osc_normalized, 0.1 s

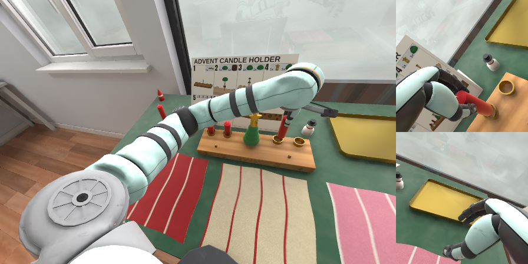R 611 -277 167, -1 34 -94, 100 3 0, 49, tips 13 8 105, 18 70 105, 3 70 105. L 613 96 145, -1 0 -100, -99 -16 1, 19, tips 14 -23 105, 18 -54 105, 4 -55 105. Base. Head 40 36. Camera 186 56 511, 46 52 -72, 62 -77 -16

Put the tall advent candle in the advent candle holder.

[0.000, 0.000, 0.000, 0.000, 0.000, 0.000, -0.23, 0.000, 0.000, 0.000, 0.000, 0.000, 0.000, 0.000, 0.000, 0.000, 0.001, -0.001, -0.007, 0.000, 0.000, 0.000, 0.89, -0.001, 0.013, 0.006, -0.003, -0.009, 0.001, 0.000, 0.000, 0.000, 0.000, 0.000, 0.000, 0.000, 0.000]
